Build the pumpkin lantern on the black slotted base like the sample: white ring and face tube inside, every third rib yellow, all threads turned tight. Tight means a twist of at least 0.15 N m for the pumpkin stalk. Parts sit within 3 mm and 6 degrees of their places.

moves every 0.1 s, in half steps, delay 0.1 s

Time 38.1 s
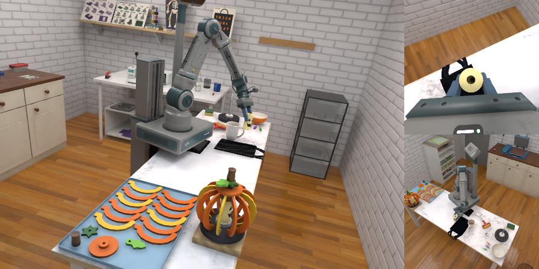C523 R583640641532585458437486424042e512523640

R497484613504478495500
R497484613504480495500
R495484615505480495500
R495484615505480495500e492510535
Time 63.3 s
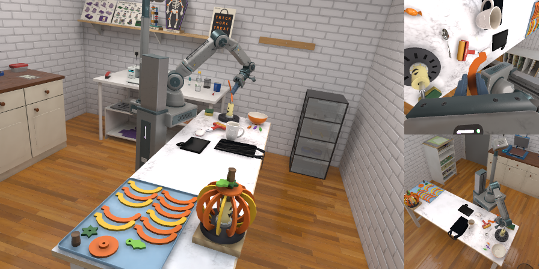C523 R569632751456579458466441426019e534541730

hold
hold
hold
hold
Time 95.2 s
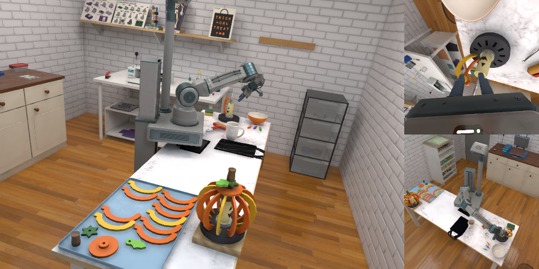C523 R586647775461578549469539413033e576575668

R473502389477522514500
R471502388477522514500
R473502390477522514500
R473500390477522514500
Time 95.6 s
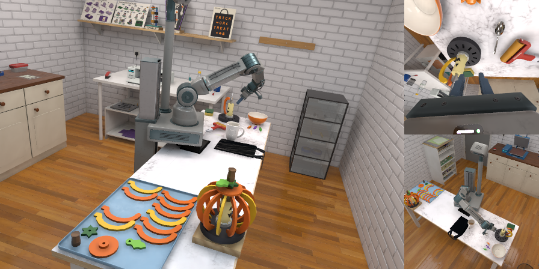C523 R581647751460581542451520415033e573561652

R471500390477522514500
R471498388477522514500
R473498389477522514500
R473500390475522514500
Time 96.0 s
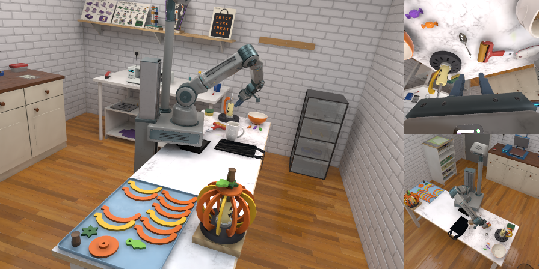C523 R576647727459584536436501423033e566550639

R473502390476522512500
R473502389476522512500
R471502388475522514500
R473504390475522514500
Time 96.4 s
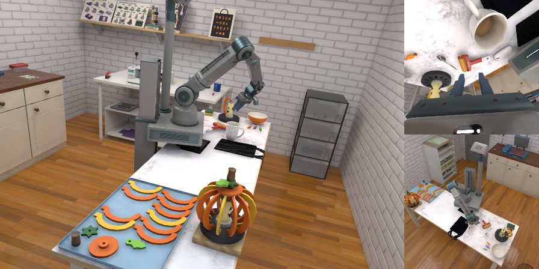C523 R570647702457586528424482437033e556541630

R473506390476522512500
R473506389476522512500
R471504388475522514500
R471504390473522513500
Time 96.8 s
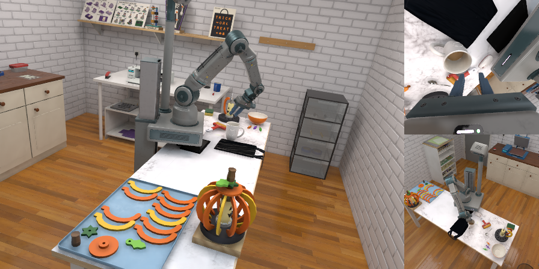C523 R564648678453586521417465456033e547534624

R470506392474522511500
R470506392474524511500
R469508389475524514500
R469510389475524514500
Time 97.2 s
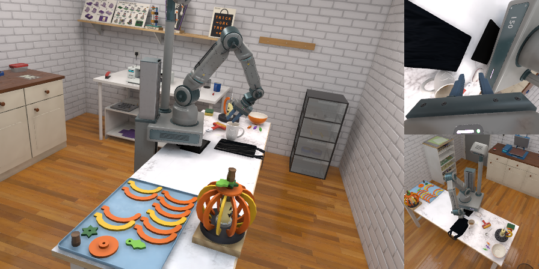C523 R558649655448584513415451479033e540530620

R468510391474524511500
R468512391473522509500
R466514393473522509500
R466514393474522511500
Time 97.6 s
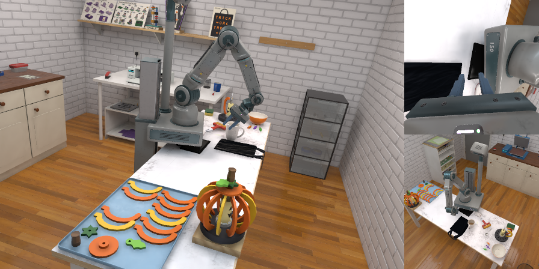C523 R551651631443582508418442504033e537530616

R466516393474522511500
R464516392474522509500
R463516394473522509500
R461518394473522509500
